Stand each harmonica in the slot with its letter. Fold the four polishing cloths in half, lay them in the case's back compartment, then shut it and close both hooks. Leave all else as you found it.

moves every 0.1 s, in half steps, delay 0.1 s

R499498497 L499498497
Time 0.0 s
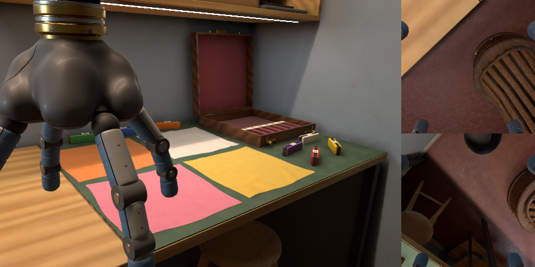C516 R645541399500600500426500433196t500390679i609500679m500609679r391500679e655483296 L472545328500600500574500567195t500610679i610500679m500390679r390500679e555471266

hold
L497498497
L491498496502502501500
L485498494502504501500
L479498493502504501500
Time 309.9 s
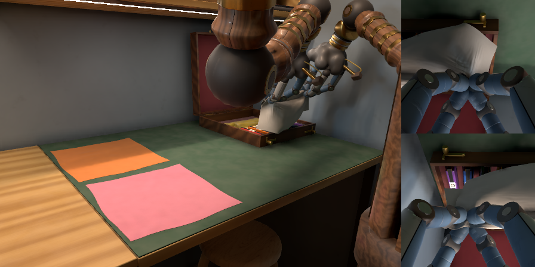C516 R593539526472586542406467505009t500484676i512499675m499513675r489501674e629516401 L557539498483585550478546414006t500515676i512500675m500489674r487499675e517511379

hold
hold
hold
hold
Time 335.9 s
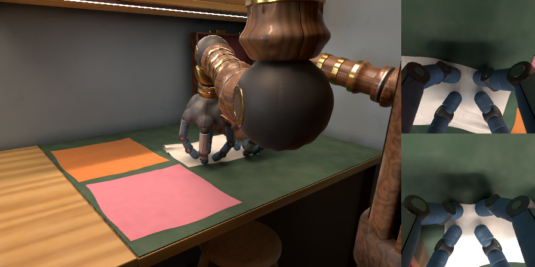C516 R538575478477597507403477509030t500477677i527500679m500527679r473500679e627516400 L507575460498597524485524404030t500523677i527500678m500473678r473500679e525515341

R519510479t500483507 L524512475t500520508
R521510479t500482507 L524512473t500521508
R521510479 L525512471t500522508
R521510479496502499500t500481508 L524512473496498497500t500522508
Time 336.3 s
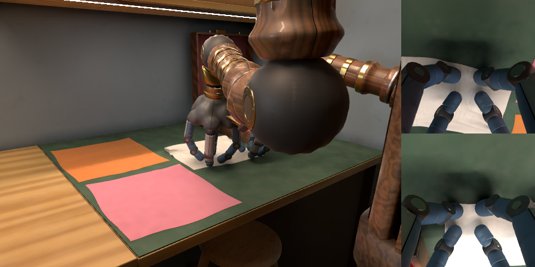C516 R541575474477597507403477509030t500477677i527500679m500527679r473500679e631515397 L511575456498597524485524404031t500524677i527500678m500473678r473500679e527515337

R521510479t500480508 L524510473t500523508
R521510479t500480508 L526512474498500498500
R522512477t500480508 L527512472
R522512477t500479507 L527512472
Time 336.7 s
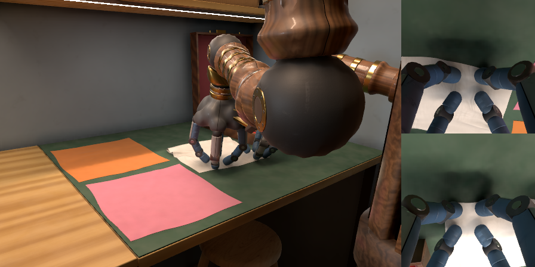C516 R544574471477597507403477510032t500476678i527500679m500527679r473500679e634515394 L514574452498597523486523404033t500526678i527500678m500473678r473500679e529515334

R524512477 L524512473
R524512477 L524512473t500520507
R522512477498500498500t500480507 L524512473499500496500
R522512477 L526512474
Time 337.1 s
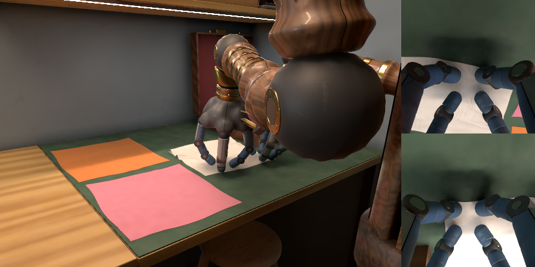C516 R548574468478597507403477510033t500475678i527500679m500527679r473500679e637514391 L518574448499597523486523404034t500526678i527500678m500473678r473500679e532514329

R522510477 L526512474t500519507
R522510477 L524512473
R521512479496500499500 L524510473t500518507
R521512479t500482506 L524512473
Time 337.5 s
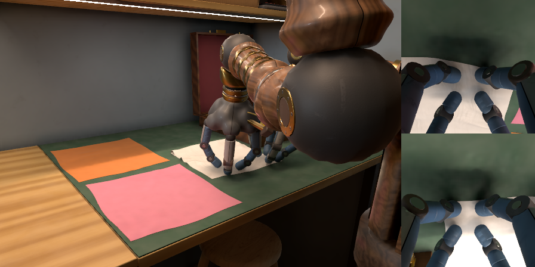C516 R551574464478597506403478510034t500474678i527500679m500527679r473500679e641514388 L522574444499597523486522404034t500527678i527500678m500473678r473500679e534513325

R522510477 L524512473498500498500t500517506
R522510477 L526512474t500517506
R522510477t500483506 L524510473
R519510479t500484506 L522510473498498498500t500516506
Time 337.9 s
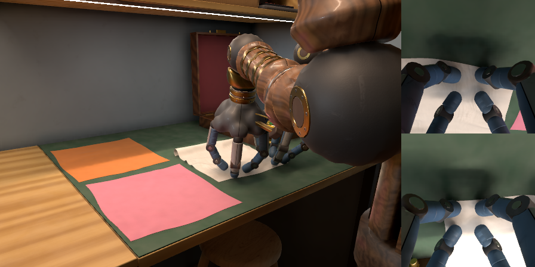C516 R555574461479598505403478510034t500473678i527500679m500527679r473500679e644513385 L526574440500598522485522403034t500527679i527500678m500473678r473500679e536512321

R520510477 L522510473
R520510477t500485506 L522510473
R518510476 L520510473t500515505
R518510476t500486506 L520510473
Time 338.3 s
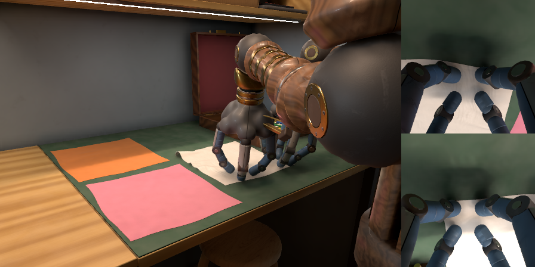C516 R558574457479598505403478510034t500473679i527500679m500527679r473500679e648511382 L529574436500598522486521403034t500527679i527500678m500473678r473500679e538510317

R518508476496500499500 L520510473498500498500
R518508476t500486505 L520510473t500514505
R517510478t500487505 L520510475
R515510480 L517508478
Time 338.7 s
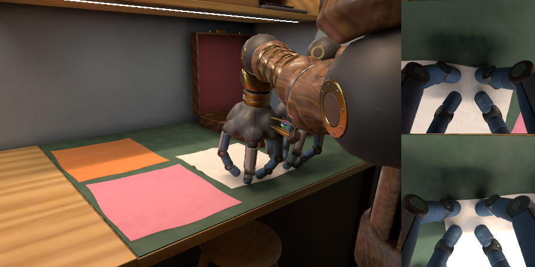C516 R561574453479598504403479510034t500473679i527500679m500527679r473500679e651510379 L532574431500598521486521403034t500526678i527500678m500473678r473500679e539509313

R513508484t500488505 L515508482
R510508485 L513508484
R510508487 L512506486t500514505
R508506489t500489504 L510506487t500513505
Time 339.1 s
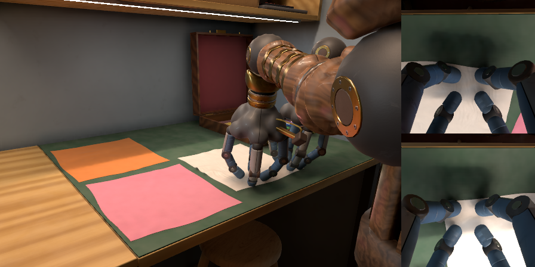C516 R563574451479598504403479510034t500473679i527500679m500527679r473500679e653509377 L534574429500598521486521403034t500526678i527500678m500473678r473500679e540508310

hold
Lt500512505
hold
Rt500490503 Lt500511505
hold
Rt500491503
R505504497 L503506494t500511504
R505500497 L503504494t500510504
R503496496t500492503 L503498496
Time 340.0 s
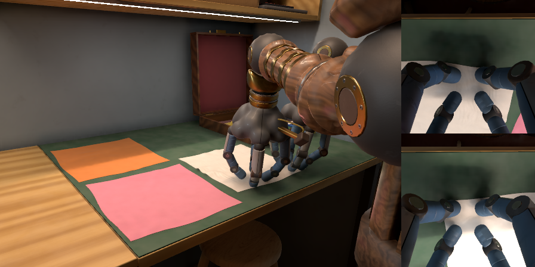C516 R563574450479598504403479510035t500472679i527500679m500527679r473500679e653509376 L535574428500598521486521403034t500527679i527500678m500473678r473500679e541507310

R500492500500502498500t500494503 L500494498498500498500
R497488504t500496502 L498490502
R490488511496500497500t500498500i502500500m500502500r498500500 L491490507498500498500t500506501i502500500m500498500r498500500
R481490517495500495500t500504498 L481490515495500495500t500498498
